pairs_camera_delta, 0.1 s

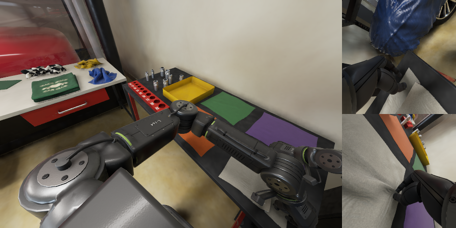R 452 192 518, 21 59 78, -58 -57 59, 0, tips 13 33 103, 14 46 104, 6 38 53, -9 36 47, -18 35 43. L 348 307 354, 20 59 78, -58 -57 58, 8, tips 13 -25 104, 13 -55 105, 5 -36 63, -9 -34 55, -18 -33 50. Base. Head 36 44. Camera 510, 0 -72 -69

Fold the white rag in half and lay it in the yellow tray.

R: position x=+0 y=+1 z=+1 thumb thumb_x=+1 thumb_y=+10 thumb_z=-4 index index_x=+2 index_y=-9 index_z=-4 middle middle_x=+0 middle_y=+0 middle_z=+1 ring ring_x=+0 ring_y=-1 ring_z=+0 little little_x=+0 little_y=+0 little_z=+0 | L: position x=+6 y=+17 z=+7 rotation rx=+0.0 ry=+0.1 rz=-0.2 grip=-3 thumb thumb_x=+0 thumb_y=-3 thumb_z=-1 index index_x=+1 index_y=+4 index_z=-1 middle middle_x=-1 middle_y=+0 middle_z=+0 ring ring_x=+0 ring_y=+0 ring_z=+0 little little_x=+0 little_y=+0 little_z=+0
